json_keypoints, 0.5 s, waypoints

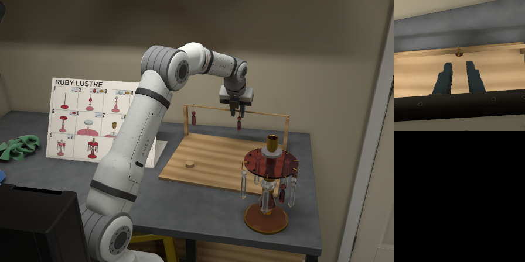R 753 -234 973, 41 -4 -91, -9 -100 0, 22. Camera -516 -348 1607, 85 18 -49, 20 -98 -2
{"arm": {"points": [703.8, -229.4, 1082.0, 755.0, -213.4, 972.6, 751.1, -255.6, 972.8]}}

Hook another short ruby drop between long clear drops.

{"arm": {"points": [734.2, -233.1, 1017.3, 785.2, -216.9, 907.8, 781.2, -259.2, 908.0]}}
